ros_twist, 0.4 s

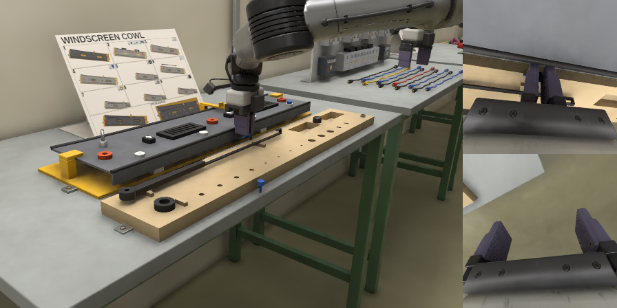R 430 -241 153, 0 0 -100, 0 -100 0, 94. L 473 419 26, 0 0 -100, 28 -96 0, 8. Base. Camera -349 1081 344, 75 -57 -34, -60 -80 2

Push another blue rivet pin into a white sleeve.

right_twist: {linear: {x: 0.000, y: 0.000, z: 0.000}, angular: {x: 0.00, y: 0.00, z: 0.00}}
right_gripper: {position: 0.094}
left_twist: {linear: {x: -0.047, y: -0.040, z: 0.079}, angular: {x: 0.00, y: 0.01, z: 0.55}}
left_gripper: {position: 0.000}
cmd_vel: {linear: {x: 0.000, y: 0.000}, angular: {z: 0.000}}
